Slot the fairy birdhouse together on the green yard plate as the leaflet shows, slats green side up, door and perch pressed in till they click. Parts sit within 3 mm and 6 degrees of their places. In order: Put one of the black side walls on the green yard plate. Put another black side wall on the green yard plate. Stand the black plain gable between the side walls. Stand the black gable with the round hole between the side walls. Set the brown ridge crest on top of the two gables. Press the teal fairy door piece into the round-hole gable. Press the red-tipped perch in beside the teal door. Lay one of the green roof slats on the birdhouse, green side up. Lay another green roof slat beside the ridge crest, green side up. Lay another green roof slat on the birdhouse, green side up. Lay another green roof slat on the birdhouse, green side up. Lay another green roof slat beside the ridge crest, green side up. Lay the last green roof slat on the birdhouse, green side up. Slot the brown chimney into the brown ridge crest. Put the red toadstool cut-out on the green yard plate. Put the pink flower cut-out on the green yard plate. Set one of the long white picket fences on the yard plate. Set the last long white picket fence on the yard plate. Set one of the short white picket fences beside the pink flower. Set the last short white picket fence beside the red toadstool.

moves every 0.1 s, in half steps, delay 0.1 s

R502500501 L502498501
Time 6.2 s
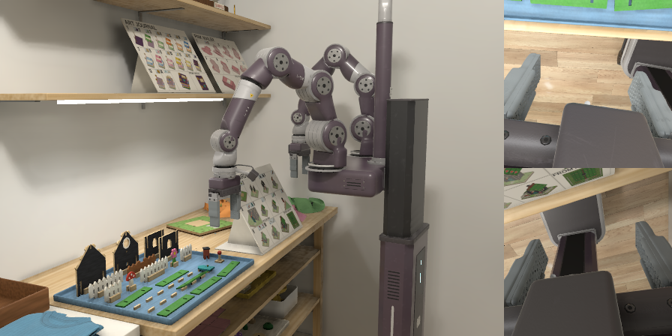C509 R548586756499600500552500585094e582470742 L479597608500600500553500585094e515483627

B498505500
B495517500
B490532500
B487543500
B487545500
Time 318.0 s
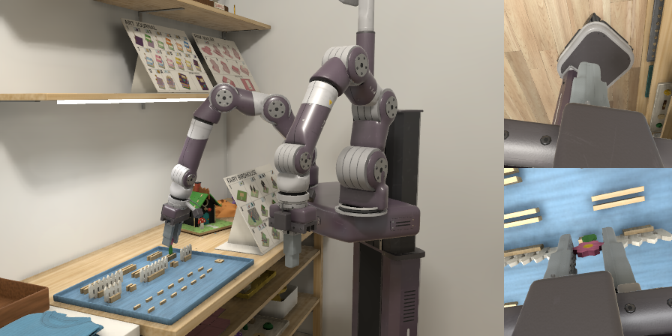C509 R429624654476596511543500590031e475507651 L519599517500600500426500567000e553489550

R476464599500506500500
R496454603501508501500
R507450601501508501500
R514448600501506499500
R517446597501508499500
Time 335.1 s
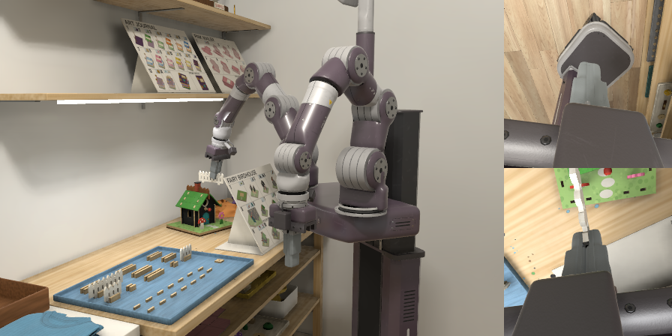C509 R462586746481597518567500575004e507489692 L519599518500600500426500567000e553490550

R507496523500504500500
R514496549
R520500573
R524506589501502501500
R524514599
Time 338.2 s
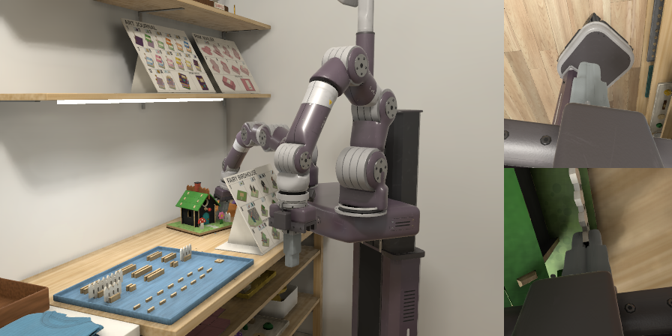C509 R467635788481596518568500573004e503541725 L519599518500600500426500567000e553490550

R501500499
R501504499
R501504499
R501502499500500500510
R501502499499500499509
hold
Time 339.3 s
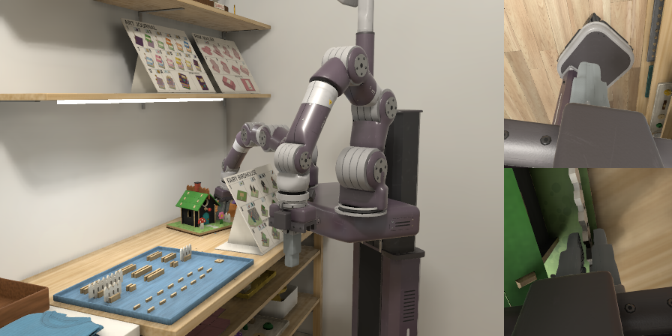C509 R467634788481597518568500573013e503540724 L519599518500600500426500567000e553490550

R518440508500498500500
R508432488499492499500
R492420459500486497500
R481414434499482496500
R473414422499478496508
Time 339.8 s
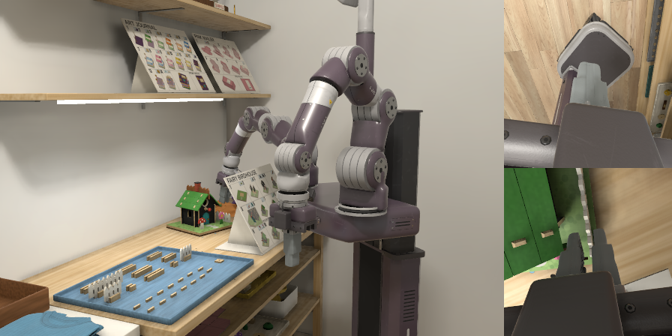C509 R469617785481597517565499576013e505524721 L519599518500600500426500567000e553490550

R470420416497476494500
R468428410497476494500
R464444403497474494500
R462456395496472496500
R460472393496470496500
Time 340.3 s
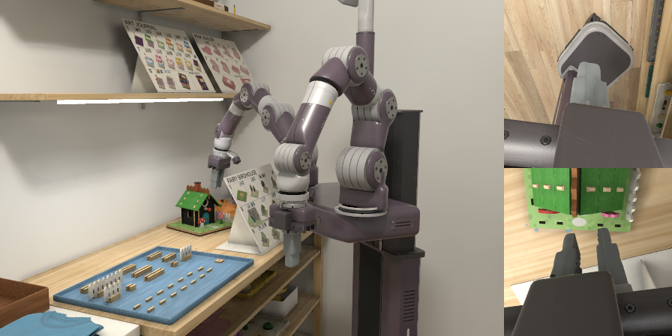C509 R461598763482597514548497588021e503504706 L519599518500600500426500567000e553490550

R459484389496468496500
R459494389496468496500
R461500387496466496500
R461508387497466497500
R459512389497466497500
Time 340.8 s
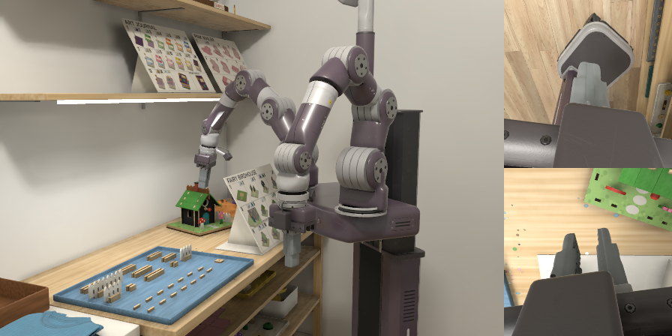C509 R451594736483598507521497598021e499495692 L519599518500600500426500567000e553490550

R459516389496466498500
R461522387496464498500e467496463 Le500502500
R461524390496462498500
R461528390496462498500
R460528393496464501500
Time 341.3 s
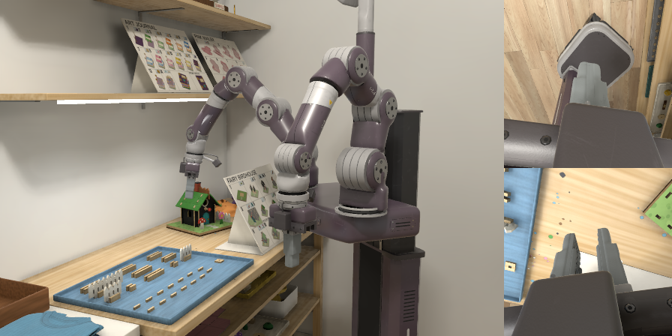C509 R440599707485599500490498599021e491493681 L519599518500600500426500567000e553490550

R462530392496464501500
R462530392496464501500
R462530392496464501500
R462530392494466503500
R461528390496466504500
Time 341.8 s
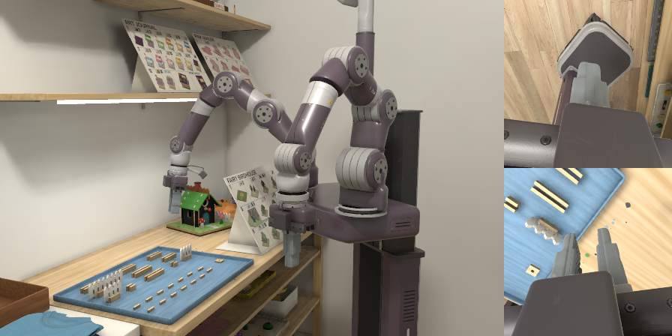C509 R428608677486599492456501590021e479499668 L519599518500600500426500567000e553490550

R460526393496466504500
R460526393496466504500
R460524393496468504500
R462524392496468504500
R461522390495468507500
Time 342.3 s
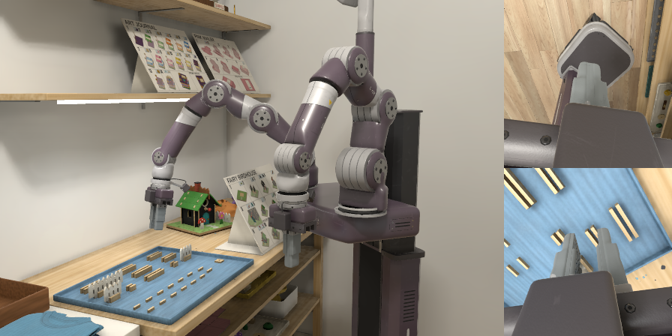C509 R419615652487598486434502575021e472506657 L519599518500600500426500567000e553490550

R459520389495470507500
R459514389497474505500
R459510389496474504500
R459506392494476505500
R459504392495478507500
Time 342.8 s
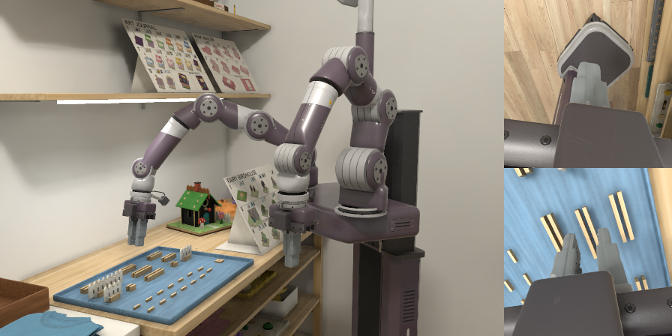C509 R407619621489597480416501554021e465519640 L519599517500600500426500567000e554490550

R462504397497482505500
R467508409497484505500
R477522435497490503500
R486530461497494503500
R494522484
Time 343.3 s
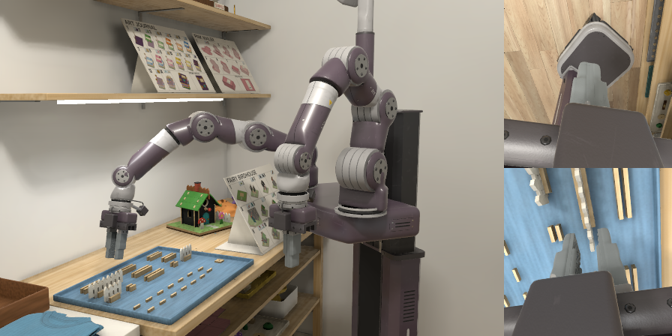C509 R399622600489597477410500543021e463530631 L519599517500600500426500567000e554490550

hold
R501500499
hold
R501502499
R500516497
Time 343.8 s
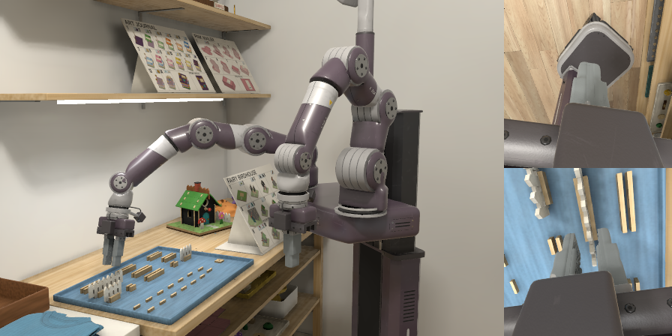C509 R398625598488596476409499542021e462534630 L519599517500600500426500567000e554490550

R502534496501502499500
R500540494
R499536496
R497528497
R499522499
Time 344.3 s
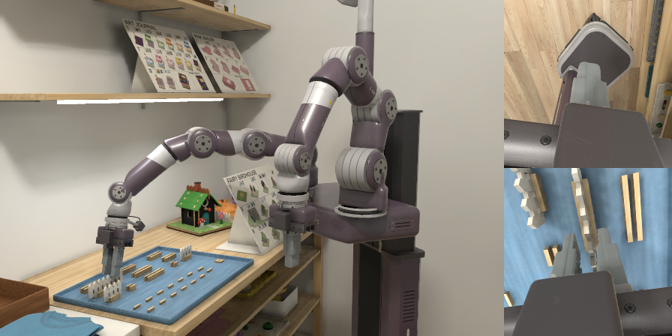C509 R398634596489597477409500542021e461543628 L519599517500600500426500567000e554490550

R501514499
R501506499
R501502501
R501500501
hold
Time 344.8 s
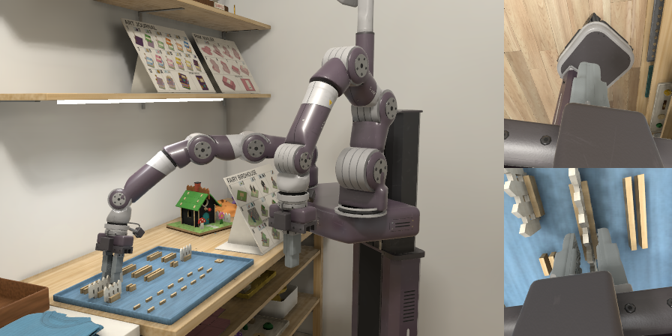C509 R397637596489597477409499543021e461545628 L519599517500600500426500567000e554490550

R503498500500500500479
hold
hold
R501498501
hold
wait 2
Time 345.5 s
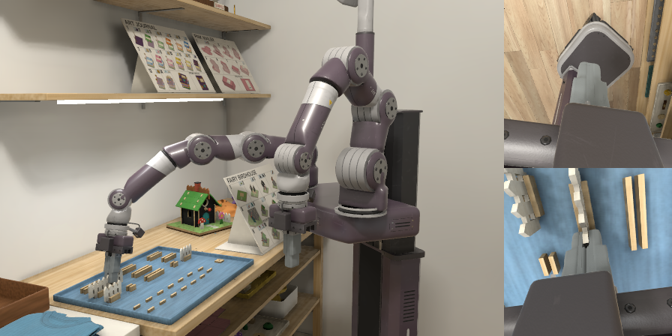C509 R397637596489597477409500542005e461545628 L519599517500600500426500567000e554490550

hold
R503498503
hold
R503498503
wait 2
R501490501
R501482501
R501472501
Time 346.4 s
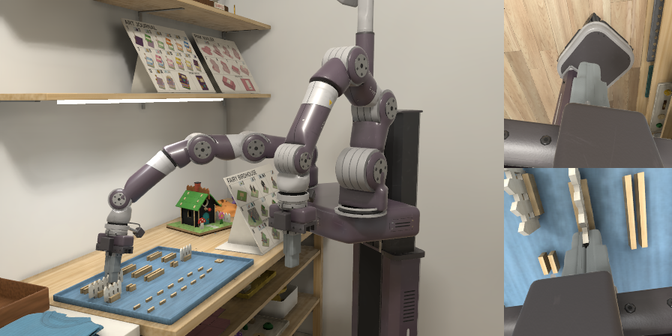C509 R398636596489597477409500542005e461544628 L519599517500600500426500567000e554490550

R503466503
R506462516500502500500
R512466537501506499500
R518476565502514496500
R524486589502522496500
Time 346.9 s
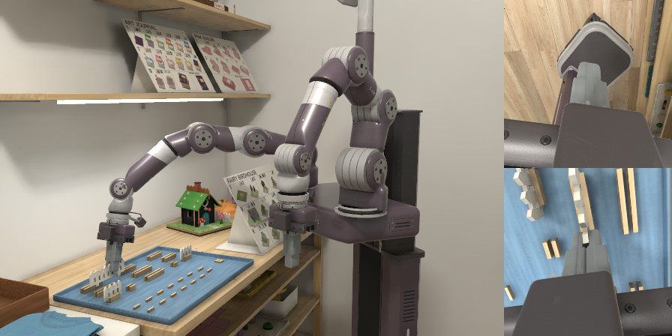C509 R398629600488597478410499544005e461536630 L519599517500600500426500567000e554490550

R527492605503528495500
R528494612505532493500
R528496612505534493500
R528498609505536493500
R527498605504538496500
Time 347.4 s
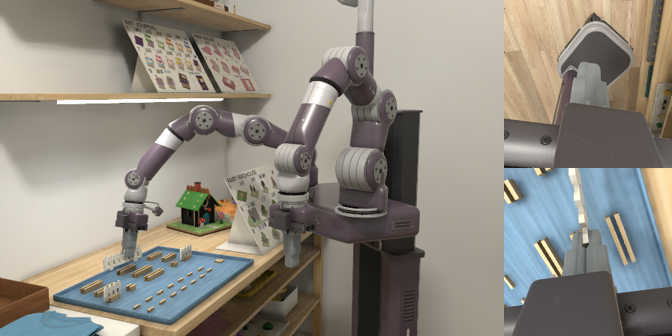C509 R404627626487598482424502565005e463523643 L519599518500600500426500567000e554490550

R526498601504538496500
R526498598504538496500
R525498596504538496500
R523498595504538496500
R522496593506538497500
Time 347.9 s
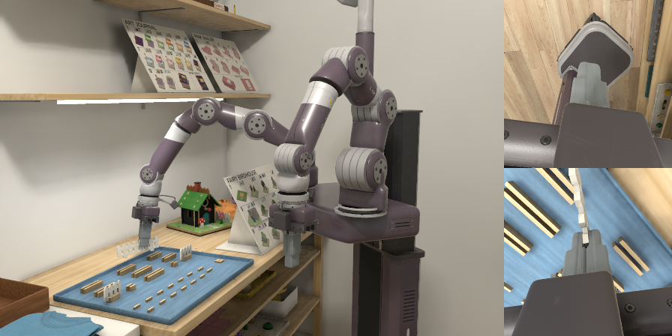C509 R411626654486599490453502588005e466517659 L519599518500600500426500567000e554490550

R522496590504540499500
R524498589504540499500
R524498589504538499500
R522498590503538500500
R522498590504538502500
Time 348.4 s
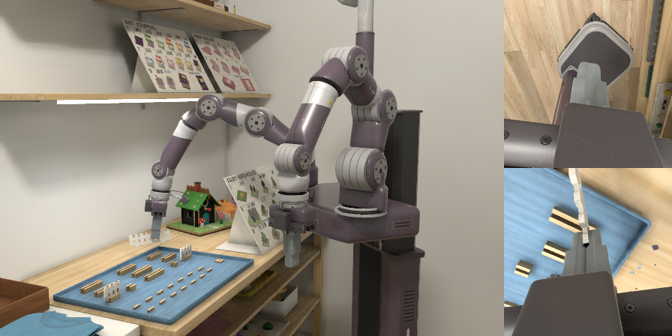C509 R417626678485599498486500599005e469515670 L519599518500600500426500567000e554490550

R524496589504538502500
R524496589504538502500
R523496592504540502500
R522496596504540504500
R523496598504538504500
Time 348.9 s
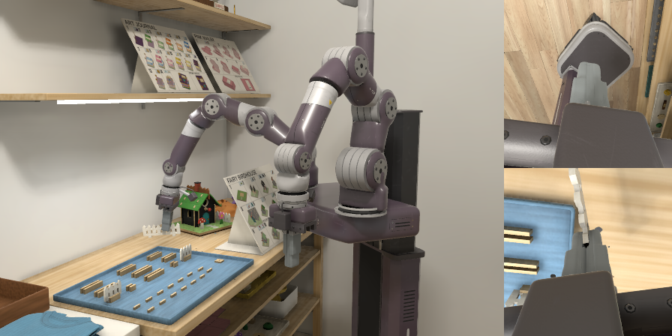C509 R422626699484599505517498599005e472515679 L519599518500600500426500567000e553490550

R526496601504538504500
R524496599504536504500
R524496589503532506500
R519496575501526504500
R512498543501514501500
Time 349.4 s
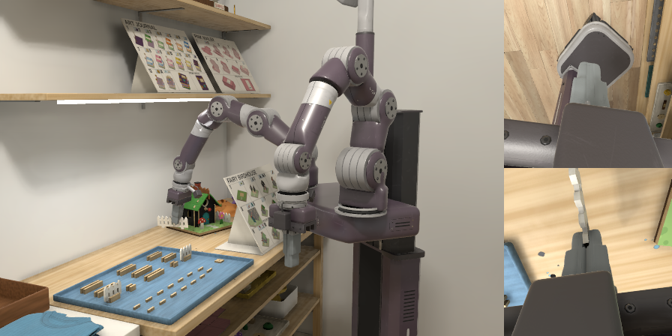C509 R428625726482598512550498587005e478518693 L519599518500600500426500567000e553490550

hold
R501496501
hold
hold
hold
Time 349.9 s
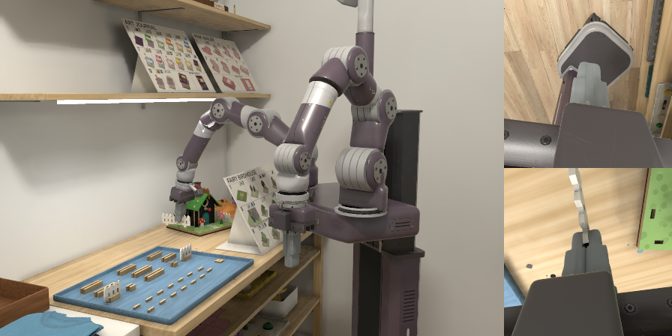C509 R429625730483598513553498585005e478518694 L519599518500600500426500567000e553490550

hold
R502496496
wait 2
R501498499
hold
R505498512501504501500
R510496532503510503500
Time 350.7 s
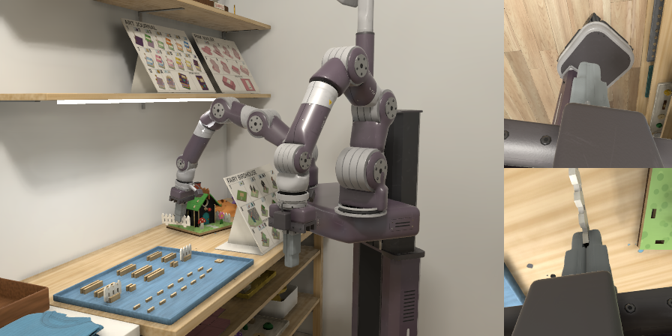C509 R429625730483598514553498585005e478518694 L519599518500600500426500567000e553490550

R515496556501516504500
R520498576501522504500
R523504582501522504500
R523514576501518504500
R521522559503512503500
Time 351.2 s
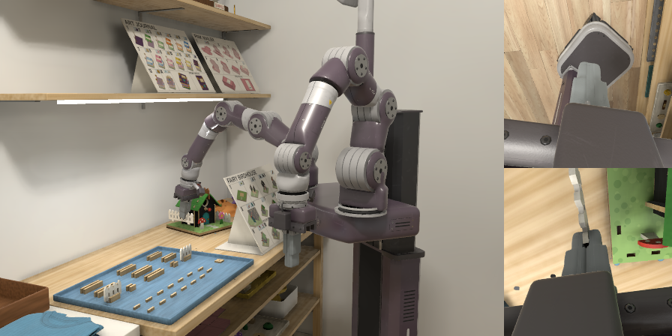C509 R433626747482597517566499575005e482524703 L519599518500600500426500567000e553490550

R516530536
R511526515501502501500
hold
hold
R501498499
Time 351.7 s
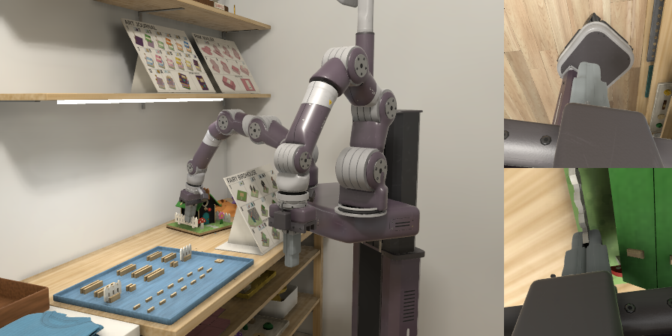C509 R435632754481597518569500572005e483529707 L519599518500600500426500567000e553490550

hold
hold
R500500497
R500504497
R500506497500498500500
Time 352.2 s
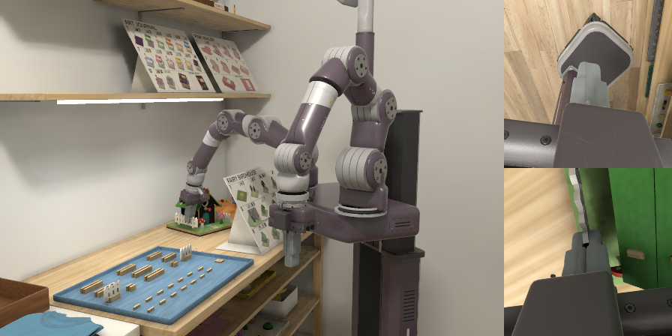C509 R435632753481597518569500572005e483530707 L519599518500600500426500567000e553490550

R501504499
R501504499
R501504499
R501504499
R501502499
